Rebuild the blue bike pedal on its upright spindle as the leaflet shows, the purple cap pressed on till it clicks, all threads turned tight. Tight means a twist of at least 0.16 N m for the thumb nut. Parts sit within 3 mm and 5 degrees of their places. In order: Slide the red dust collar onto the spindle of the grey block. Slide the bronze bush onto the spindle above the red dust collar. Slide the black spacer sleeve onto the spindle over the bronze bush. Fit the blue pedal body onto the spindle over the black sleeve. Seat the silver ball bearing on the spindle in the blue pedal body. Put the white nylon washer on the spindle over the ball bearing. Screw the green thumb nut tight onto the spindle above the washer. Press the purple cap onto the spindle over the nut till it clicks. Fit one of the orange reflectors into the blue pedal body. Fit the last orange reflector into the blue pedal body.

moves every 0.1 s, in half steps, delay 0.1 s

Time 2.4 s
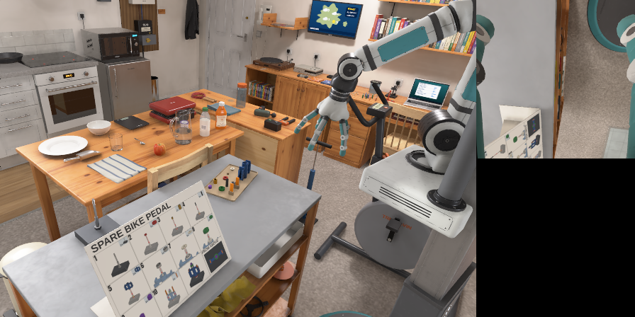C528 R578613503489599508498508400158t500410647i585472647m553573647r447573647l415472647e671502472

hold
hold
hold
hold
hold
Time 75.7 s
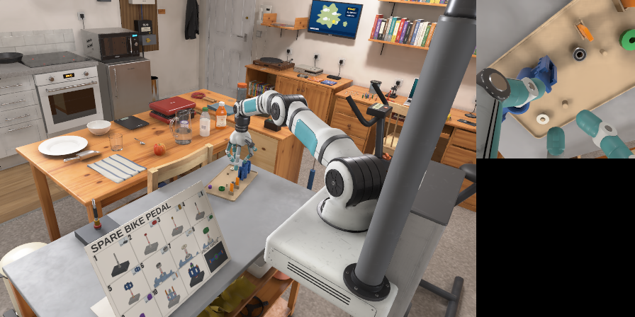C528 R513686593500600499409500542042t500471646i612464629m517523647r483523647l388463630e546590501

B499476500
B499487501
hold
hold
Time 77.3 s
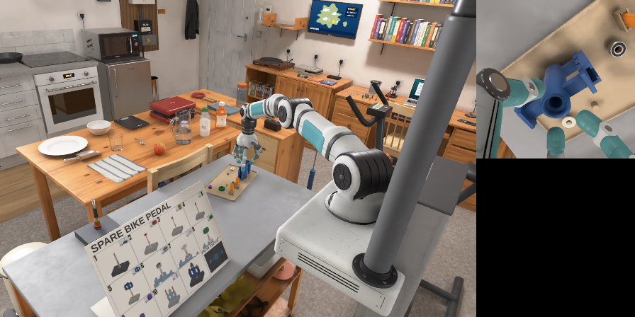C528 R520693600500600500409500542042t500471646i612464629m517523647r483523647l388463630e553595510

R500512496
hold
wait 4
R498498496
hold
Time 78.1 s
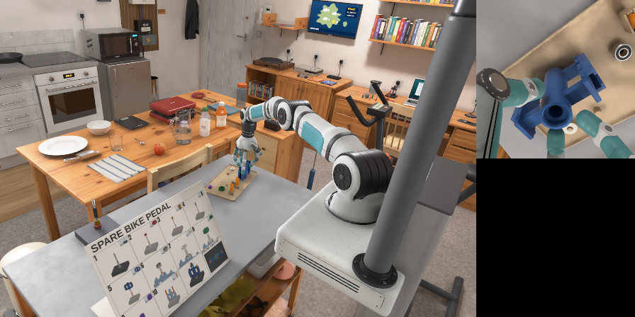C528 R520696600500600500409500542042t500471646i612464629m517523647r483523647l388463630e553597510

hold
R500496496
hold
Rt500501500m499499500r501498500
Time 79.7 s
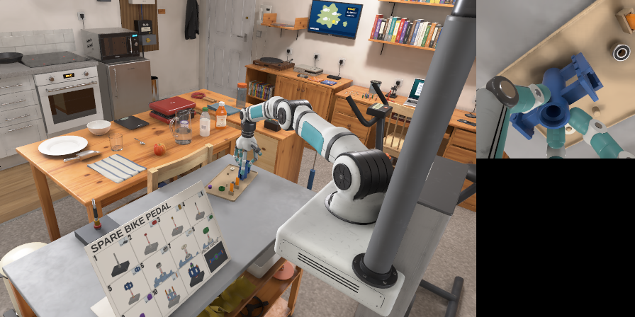C528 R520696600500600500409500542025t500479647i610464632m511515647r488517647l391464632e553596510

R500474498i494502505l506502505
R498468496i494502504l505502504
R485464486500502500500t500509496i494502504r505491496
R467460474t500510495i494502504m495494496r505490495
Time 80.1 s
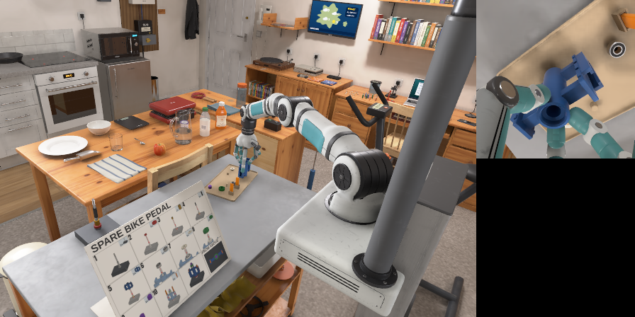C528 R520692599500600500409500542025t500479647i602467637m512515647r488517647l398467639e553592510

R444458459500504500500t500511495i493502504m495493496r506489494
R429456448500506500500t500512494i493502504
R420456441500506500500i493502504m495493496
R420458441500506500500i495502503r506489494
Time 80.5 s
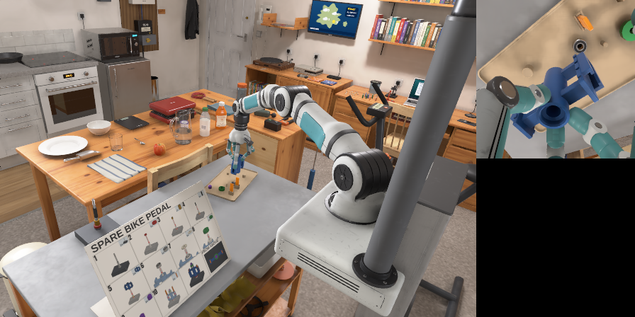C528 R511685593500600500410500544024t500479647i596469642m511515646r488517648l400468640e548582505

R420460441500506500500i496501502
R420462443498506500500
R418462442498506500500
R418464442500506500500
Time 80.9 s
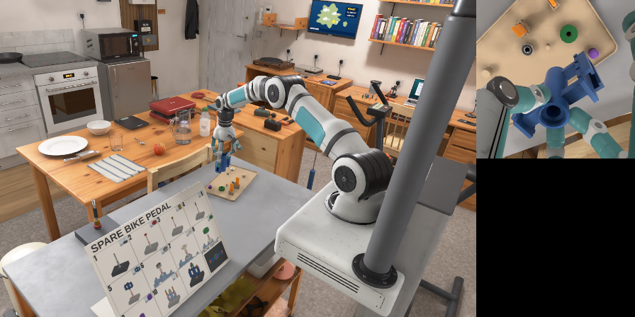C528 R493676581500600501412500548024t500479647i590471645m511515646r488516648l400468640e540574499

R418462440500506502500
R420464441500508502500
R420464441500508500500
R420466441500506500500
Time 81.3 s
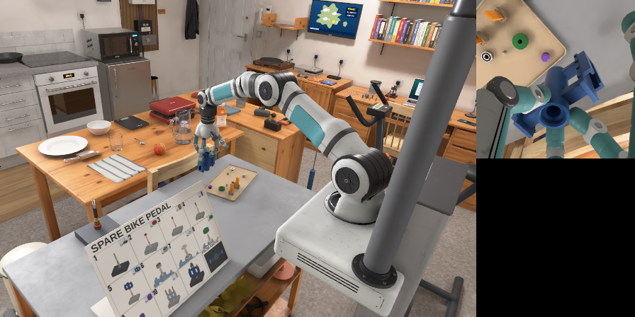C528 R473668567500600500415500553024t500479647i589471645m511515646r488516648l400468640e533570492

R418466442500506500500
R420464443500506502500
R420466443500506502500
R420466443498506500500
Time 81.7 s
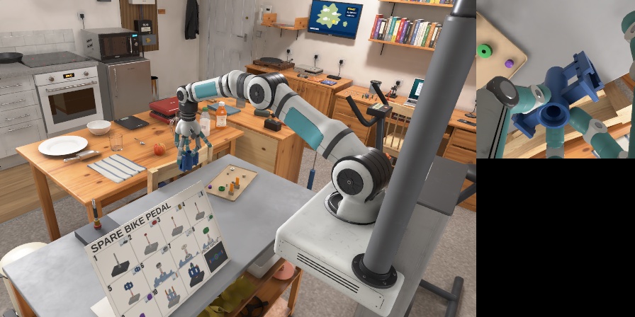C528 R457662556500600501418500557024t500479647i589471645m512515646r488516648l400468640e525570485

R422468443498506500500m494494496
R428470445500506502500
R444474457
R465482472500502500500
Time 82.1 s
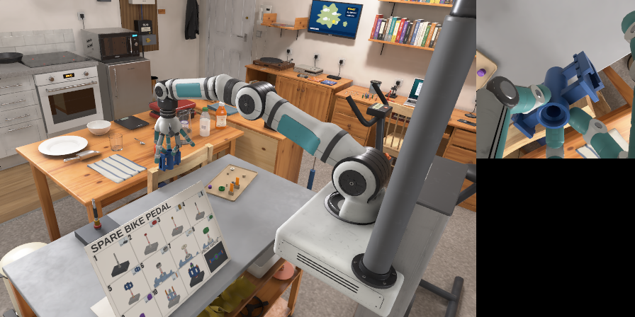C528 R437655542500600500421500561024t500479647i589471645m511515646r487516648l400468640e517577480

R487492488
R500496496
hold
hold
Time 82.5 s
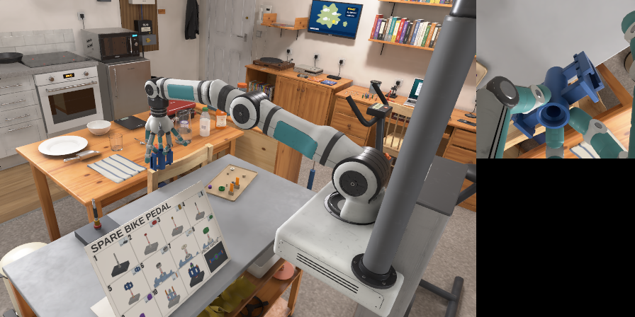C528 R432653539501600500421500562024t500479647i589471645m511515646r487516648l400468640e514583478

hold
Rm494495496r508489493
R506498501
R508498503
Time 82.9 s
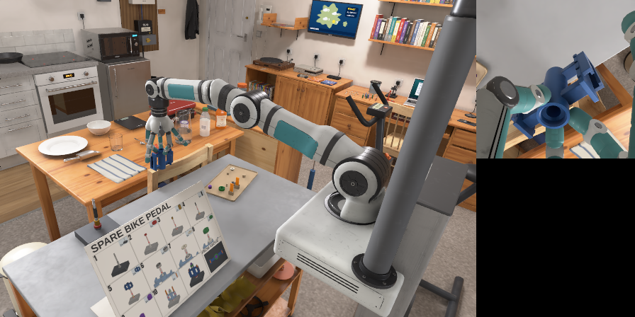C528 R432653539500600500421500562024t500479647i589471645m511515646r487516647l400468640e514582478

hold
hold
hold
B500502500
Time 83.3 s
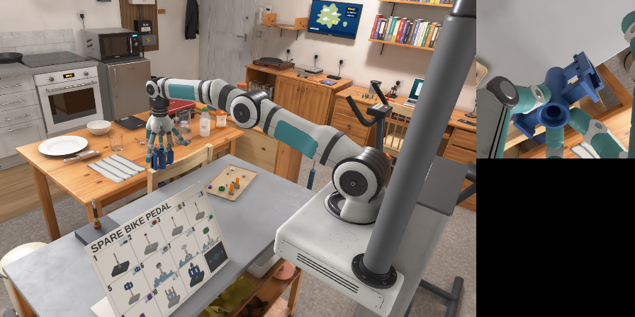C528 R433653539500600500421500562024t500479647i589471645m511515646r487516647l400468640e514582478

B500509500
B500520500
B501532500
B501542500
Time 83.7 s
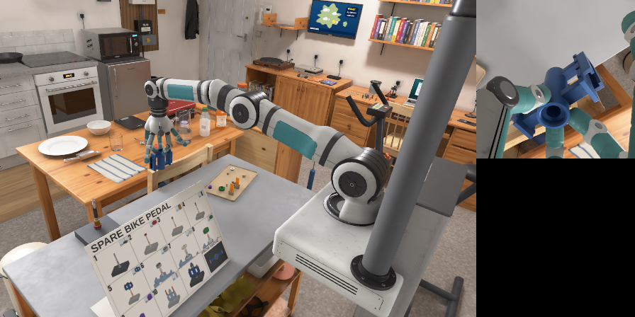C528 R431653537500600500421500562024t500479647i589471645m511515646r487516647l400468640e512582475

B501551500
B502557501
B502562501
Rt499512494m495495497r509490494 B502564500
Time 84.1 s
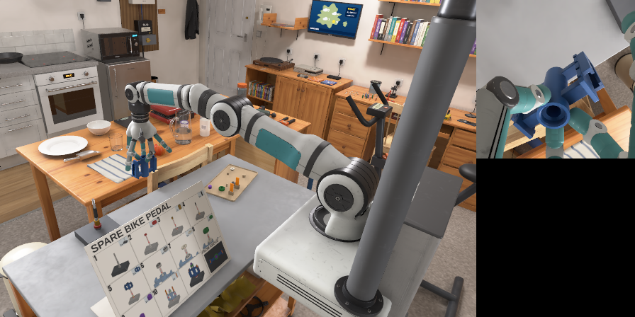C528 R417653520500600500421500562024t500479647i589471645m511515646r487516647l400468640e498582459

B501564500
B501561501
B501557501
B501550500
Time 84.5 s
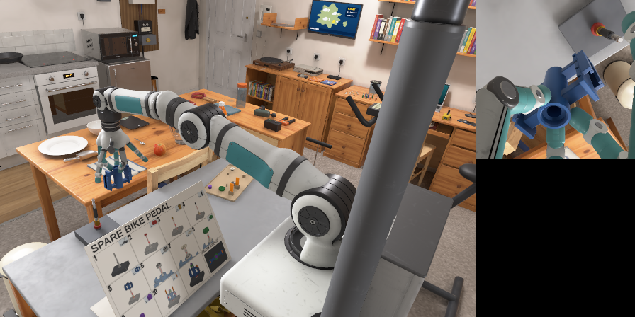C528 R398653499501600500421500562024t500479646i589471645m512515647r488517648l400468640e481582438

B501542500
B501532500
B501520500
B500508500
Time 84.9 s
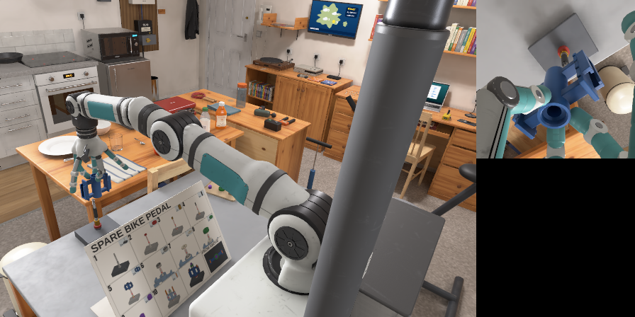C528 R387653485501600500421500562024t500479646i589471645m512515647r488517648l400468640e469582424

R506496501500500502500
hold
hold
R501498494t499511494m494494496r508488492
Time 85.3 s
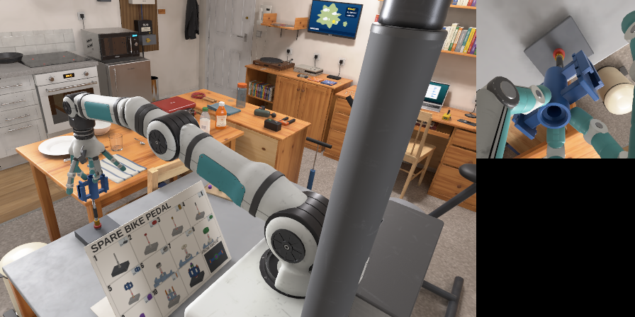C528 R386653483500600500421500562024t500479646i589471645m512515647r488517648l400468640e468581422

hold
hold
hold
hold
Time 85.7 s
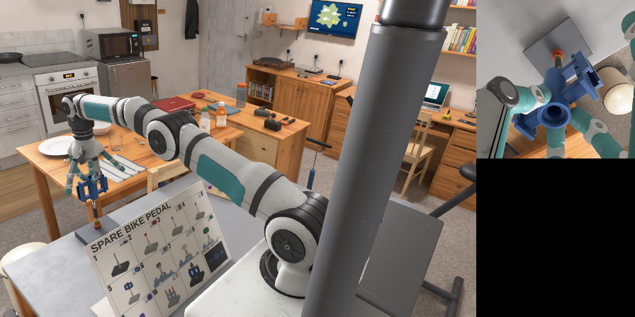C528 R385653483500600500421500562024t500479646i589471645m512515647r488516647l400468640e468581422

B503502500
B506504500
B506504500
hold
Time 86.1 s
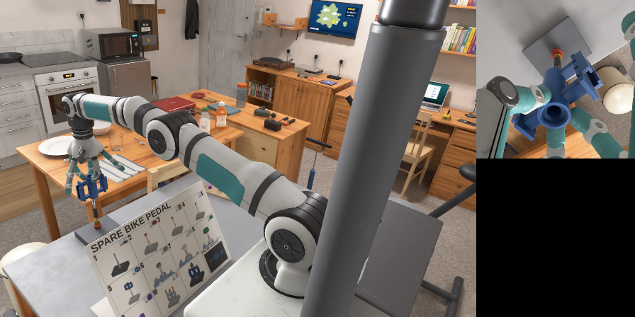C528 R384653483500600500421500562024t500479646i589471645m512515647r488516647l400468640e466581422

hold
hold
hold
hold
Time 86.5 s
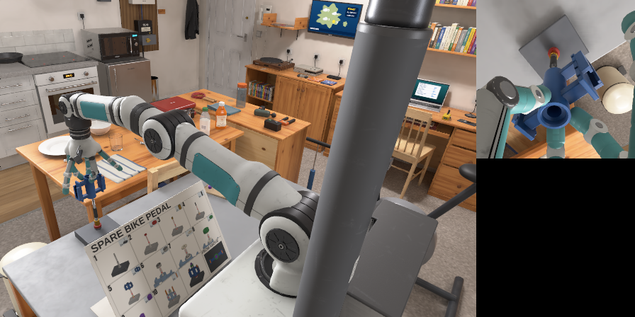C528 R383653483500600500421500562024t500479646i589471645m512515647r488516647l400468640e465581422

R502500498m493495496r508489493
hold
hold
hold
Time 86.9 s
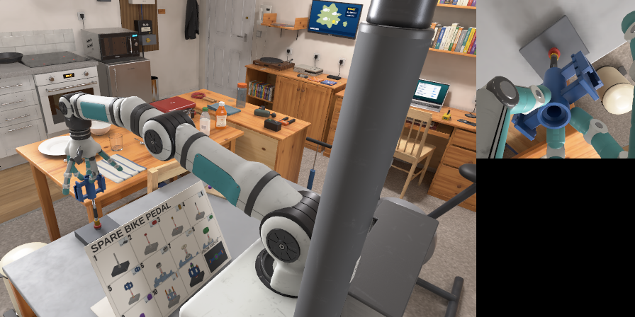C528 R383653483500600500421500562024t500479646i589471645m512515647r488516647l400468640e465581422

R506502501500506500500
R508510503502510500500
R508522503502510502500
R506530501
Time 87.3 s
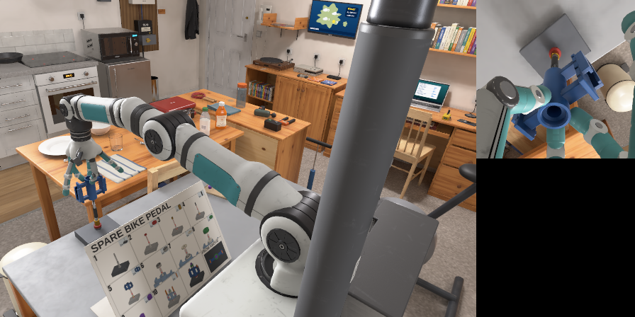C528 R383655483500600501424500565024t500479646i589471645m512515647r488516647l400468640e465581422

R506540499500502500500
R504544498
R502534498
R504526498
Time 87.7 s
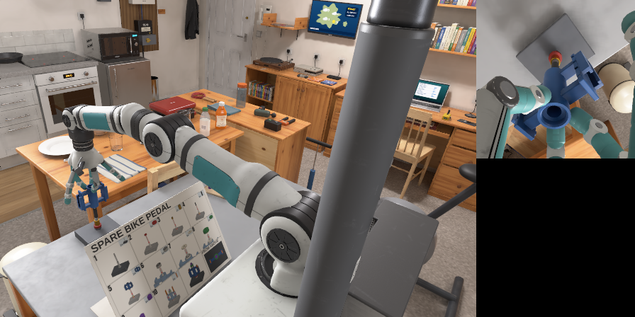C528 R384663483500600501425499567024t500479646i589471645m512515647r488516647l400468640e465583423

R504532500
R506544501
R504550500
R504546498
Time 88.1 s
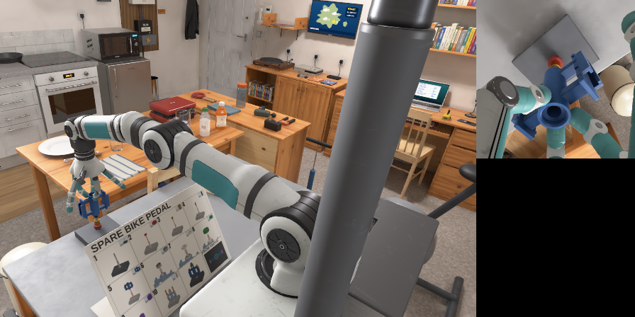C528 R384673483500600501425499567024t500479646i589471645m512515647r488516647l400468640e464588423

R504534498
R504518498
R504518498
R504522498
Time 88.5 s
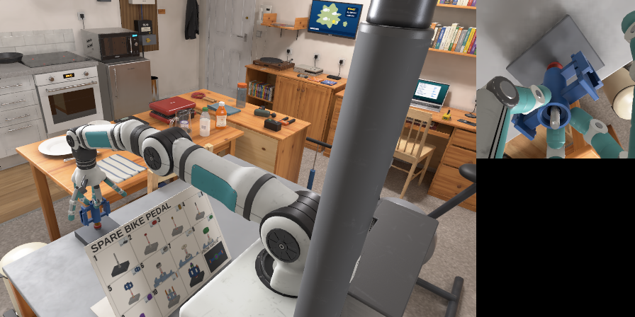C528 R384680483500600501425499567024t500479646i589471645m512515647r488516647l400468640e464593424

R504520500
R504512500
R504502498
hold
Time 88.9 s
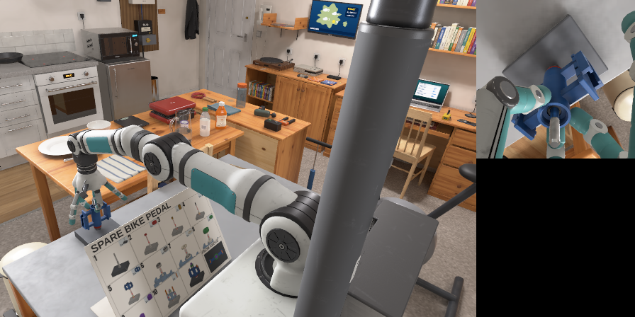C528 R383684484500600501425499567024t500479646i589471645m512515647r488516647l400468640e464596424

hold
hold
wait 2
R504498500t499508496m494496497r506491495
Rt500503499m498499499r502497499
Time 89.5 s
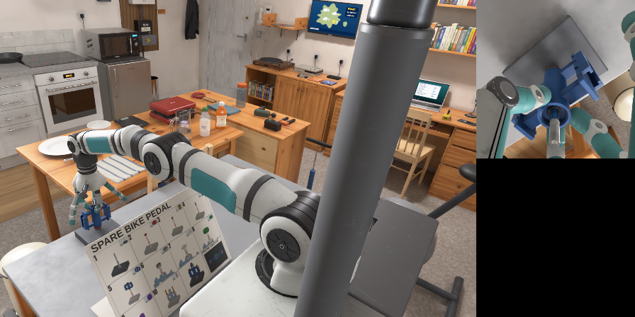C528 R383684483500600501425499567024t500479646i589471645m512515647r488516647l400468640e464596424

Rt500499500m501500500r500501500
R506498499m501501500
Rr500501500
Rt500499500m500501500
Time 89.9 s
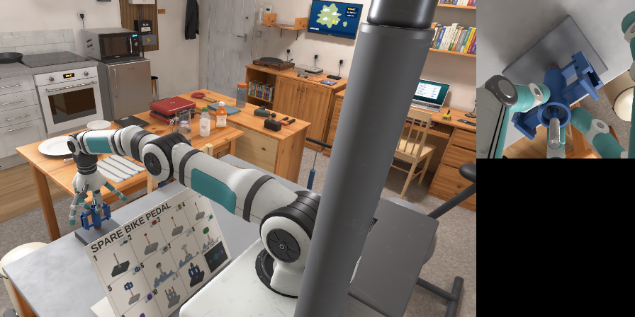C528 R383684483500600501425499567028t500477647i589471645m513516647r487518648l400468640e464596424

Rt500497500m501503500r498502500
Rt500494500i508498496m503506500r496505499l496499497
Rt500496500i513496492m503505500r497504499l492497493
Rt500499500i513496492m502503500
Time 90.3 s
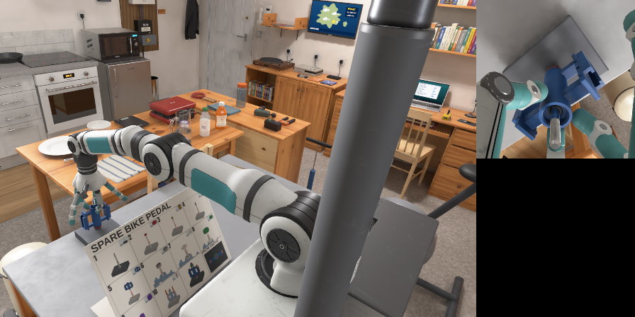C528 R384684483500600501425499567036t500473647i593470643m515520647r485521647l399467639e464596424

Ri513496491l494498495
Ri509497493
Ri508497494l495498496
Ri506498496r500499500l490497491
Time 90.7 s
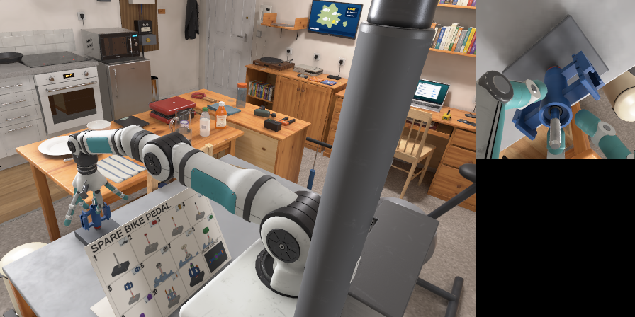C528 R384684483500600501425499567038t500473647i606466634m516522647r484522647l396466637e464596424

Ri504499497l491497492
R504494498t500502500m498498500r501498500l494498495
R504482498t500501499i501500499m499499499
R504466498t500506498i499500500m496495498r503496498l501500500
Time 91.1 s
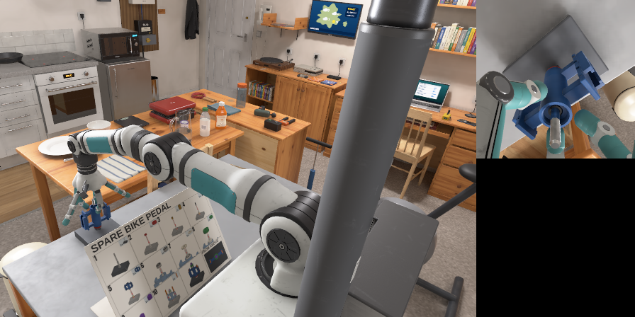C528 R384684483500600501425499567037t500474647i612464630m516522647r484522647l388464630e464596424

R504444498t500501500i501500499m499498500r501499500l499500499
R508430501t500502499m499498499r502498499l499500500
R521438510500494500500t500506497i501500499m496495497r504494497l503501503
R538458522500486500500t500500501i503499497m499500500r500499500l501500500
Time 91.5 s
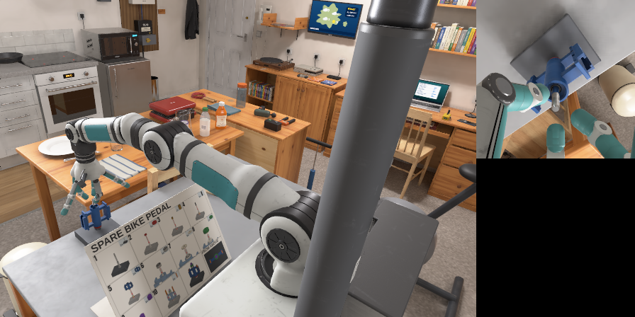C528 R384672484499600501425499566030t500477645i610465632m513518646r486519646l387463629e464588423

R560480537500476500500t500503499i501499499m498497499r501498499l501500501
R579496549500470500500t500506498i499500501m497495498r503496498l501500501
R588508554500468500500t500497502i504499496m502502502r499502502l496499496
R588514556500466500500i503499497m503504502
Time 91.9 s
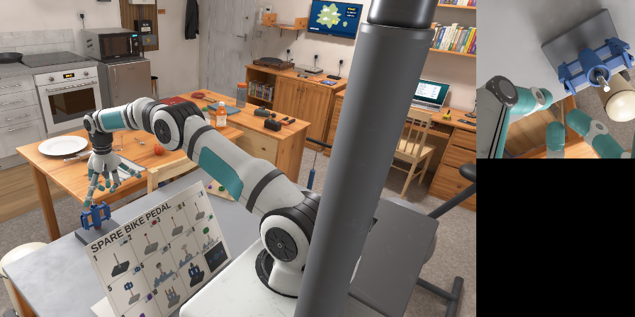C528 R397669492499600501414499551019t500483644i609464632m510514644r489515644l391464633e470577426

R586518554500464498500
R585520552500464498500i503499497
R581520551500464500500r499501500
R581522549500464500500
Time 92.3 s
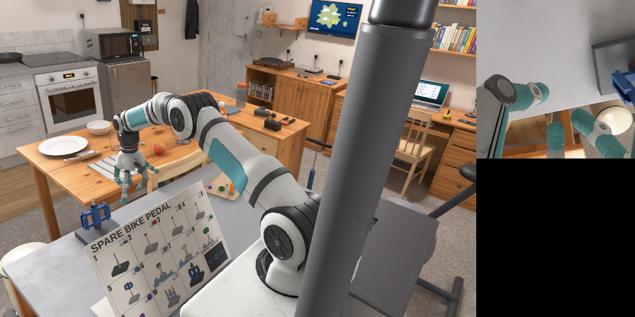C528 R415673504499600501404499526030t500476647i610464631m514519646r487518647l391465633e478572432

R579524549500464498500i503499497
R579524549500464498500t500500499
R577524549500464500500
R577526549500466500500
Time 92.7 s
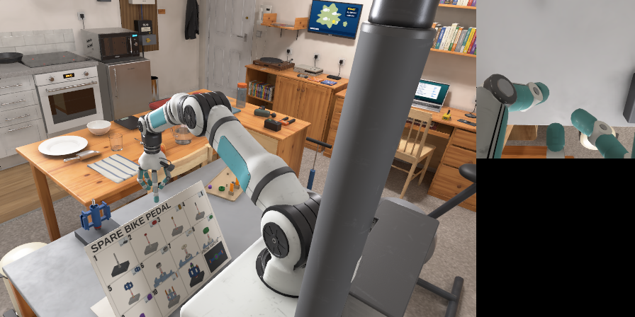C528 R432679515500600500400500499031t500476647i611464631m514519646r486519647l391465633e485573439

R579526549500466500500
R581528549500464500500
R583530550500464500500
R583530552502466498500
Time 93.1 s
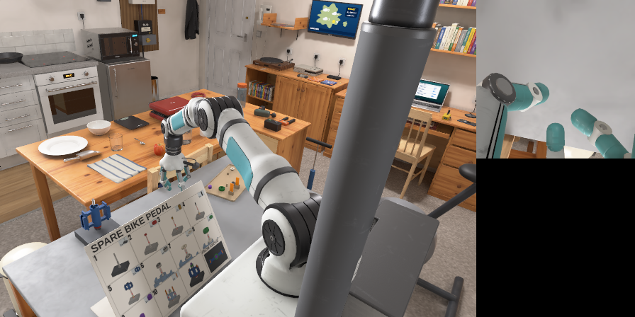C528 R447684525499600500403499477031t500476646i611464631m514519646r486519647l391465633e493577445

R581528551502468498500
R573528545500472500500
R557522533500480500500
R536512522502488500500
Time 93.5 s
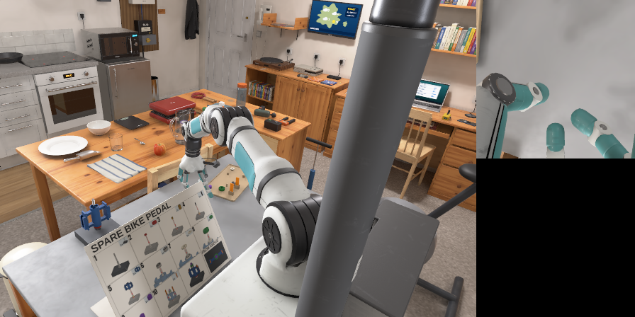C528 R464691536500600499411500454031t500476646i611464631m514519646r486519647l391465633e500586451

R517502510502494500500
hold
R500498496
hold
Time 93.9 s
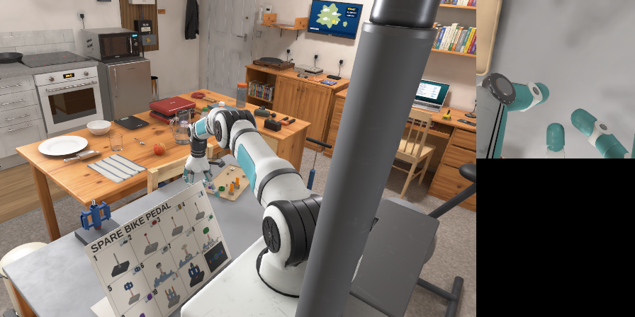C528 R468693539500600500414500449031t500476646i611464631m514519646r486519647l391465633e503588453

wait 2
R498498496
hold
R498496496
hold
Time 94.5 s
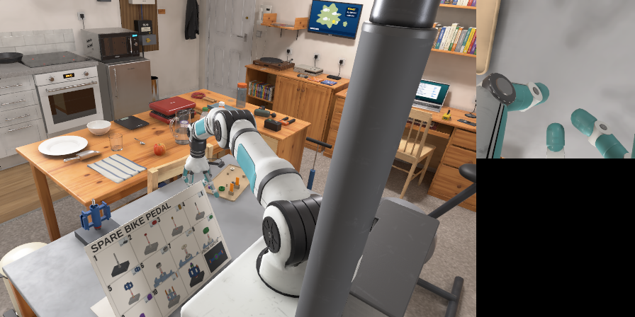C528 R468693539500600500414500449031t500476646i611464631m514519646r486519647l391465633e503588452

hold
hold
B500498500
B499490500
B499477500
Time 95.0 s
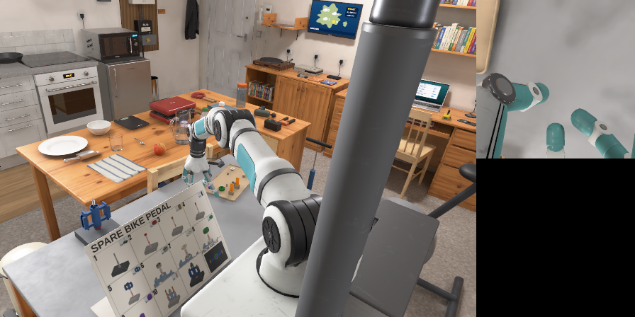C528 R468693539500600500414500449031t500476646i611464631m514519646r486519647l391465633e503588453

B498464500
B497454500
B496447500
B497443500
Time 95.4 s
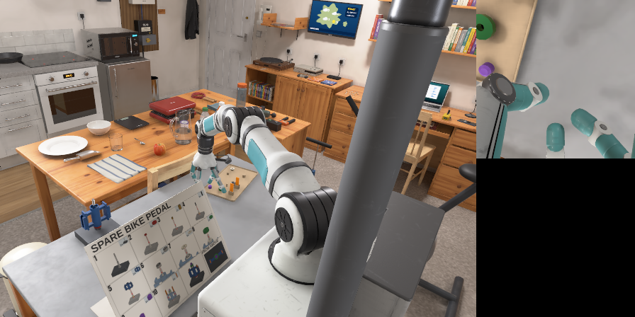C528 R477693549500600500414500449031t500476646i611464631m514519646r486519647l391465633e512588463

B497441500
B497442500
B496446499
B497452499
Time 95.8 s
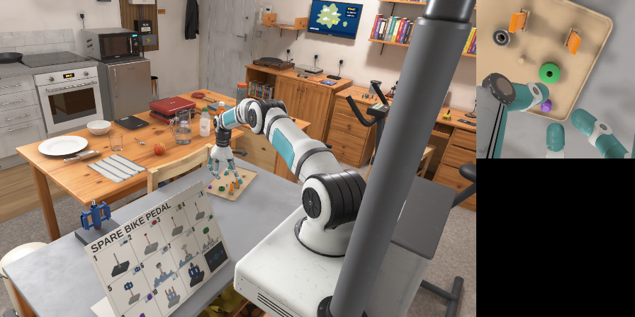C528 R492693566500600500414500449031t500476646i611464631m514519646r486519647l391465633e529588482

B497461500
B498472500
B499485500
hold
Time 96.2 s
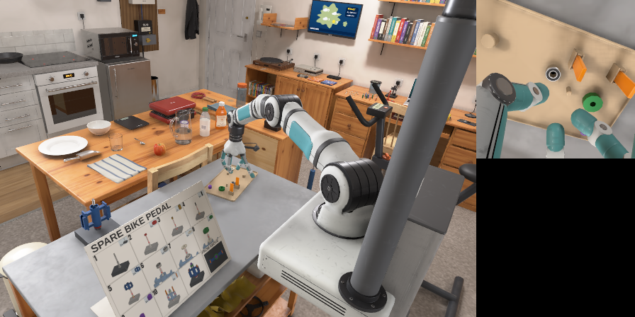C528 R506693581499600500414499449031t500476646i611464631m514519646r486519647l391465633e540588494

hold
hold
hold
hold
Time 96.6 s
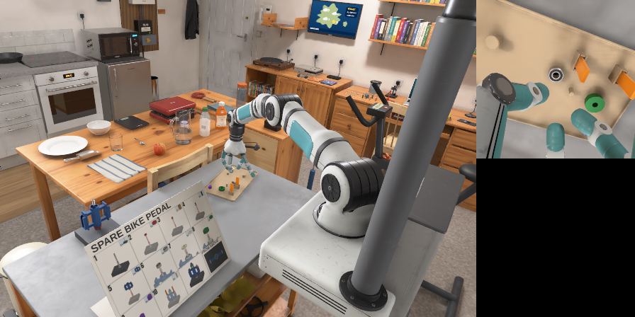C528 R506693581500600500414500449031t500476646i611464631m514519646r486519647l391465633e541588495

hold
hold
hold
R500516496
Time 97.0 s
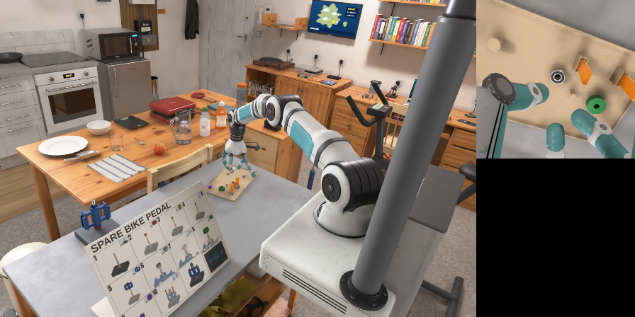C528 R507693582500600500414500449031t500476646i611464631m514519646r486519647l391465633e541588495

R503536494
R503548494
R500548496
R501552494
